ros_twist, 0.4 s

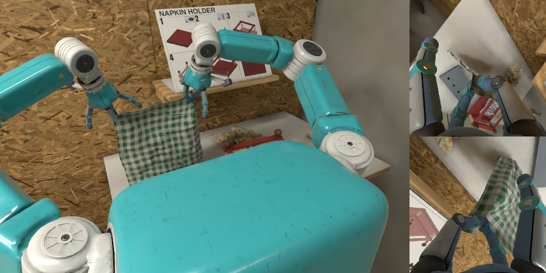R 484 -107 312, 50 1 -87, -11 99 -5, 0, tips 0 4 118, 75 0 122, 0 9 124, -76 0 122. L 483 142 308, 41 -26 -88, 91 4 41, 0, tips 0 1 121, 76 0 122, 0 -5 123, -75 0 122. Base. Camera -248 178 603, 80 -35 -49, -42 -91 -4

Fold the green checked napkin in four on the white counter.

right_twist: {linear: {x: 0.000, y: 0.001, z: 0.003}, angular: {x: 0.21, y: 0.01, z: -0.35}}
right_gripper: {position: 0.000}
right_thumb: {thumb_x: 0.000, thumb_y: 0.000, thumb_z: 0.000}
right_index: {index_x: 0.000, index_y: 0.000, index_z: 0.000}
right_middle: {middle_x: 0.000, middle_y: 0.000, middle_z: 0.000}
right_ring: {ring_x: 0.000, ring_y: 0.000, ring_z: 0.000}
left_twist: {linear: {x: 0.000, y: 0.002, z: 0.001}, angular: {x: 0.04, y: 0.01, z: 0.00}}
left_gripper: {position: 0.000}
left_thumb: {thumb_x: 0.000, thumb_y: 0.000, thumb_z: 0.000}
left_index: {index_x: 0.000, index_y: 0.000, index_z: 0.000}
left_middle: {middle_x: 0.000, middle_y: 0.000, middle_z: 0.000}
left_ring: {ring_x: 0.000, ring_y: 0.000, ring_z: 0.000}
cmd_vel: {linear: {x: 0.000, y: 0.000}, angular: {z: 0.000}}
